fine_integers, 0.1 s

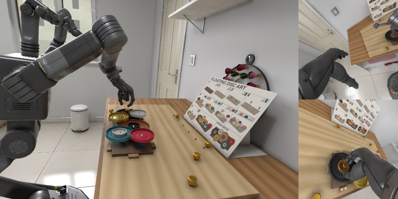R 446 -88 100, 0 0 -100, 69 -72 0, 30, tips 14 24 124, 24 69 125, 6 69 125, -10 40 65, -22 40 59. L 281 250 347, 0 -1 -100, -100 0 0, 96, tips 15 12 123, 21 -106 124, 4 -106 125, -13 -107 122, -28 -104 102. Base. Camera 158 -883 372, 46 84 -27, 89 -46 7
44646,-8811,10000,29126,11766,-30,2957,1445,2423,12402,2371,6862,12510,616,6899,12499,-961,4046,6481,-2192,3956,5861,28075,25020,34741,22191,-22196,74,9600,1508,1200,12308,2109,-10567,12423,398,-10621,12529,-1253,-10690,12154,-2814,-10439,10221,0,0,0

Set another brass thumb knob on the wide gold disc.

43583,-6868,10328,25552,18394,-88,2956,1462,2433,12404,2368,6855,12512,618,6891,12501,-961,4046,6611,-2177,3962,5896,28041,25005,34754,22194,-22197,77,9600,1508,1199,12309,2109,-10565,12424,398,-10619,12530,-1253,-10689,12154,-2814,-10439,10221,1,2,2
